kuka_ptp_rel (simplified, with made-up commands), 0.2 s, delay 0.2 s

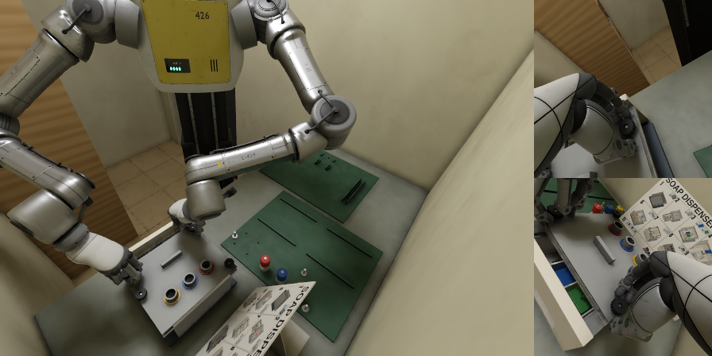R joints 29 53 -51 109 63 -49 -13, 567 -211 131, 0 -2 -100, 45 89 -1, 31, tips 15 27 134, 26 74 135, 7 74 135, -11 45 64. L joints 63 27 -84 99 98 -57 -62, 451 -48 132, 0 2 -100, 72 69 1, 31, tips 15 -27 134, 26 -75 135, 7 -75 135, -11 -45 64. Torso joints 927. Base. Camera 923 49 752, -72 18 -67, 19 98 6

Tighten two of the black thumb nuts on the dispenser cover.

R: PTP_REL {A1 5.76, A2 -3.86, A3 -1.71, A4 -8.55, A5 9.90, A6 -13.17, A7 -24.00}
R: GRIP(33.4)
L: PTP_REL {A1 -11.03, A2 1.11, A3 5.15, A4 5.57, A5 -27.26, A6 -3.65, A7 31.00}
L: GRIP(32.6)
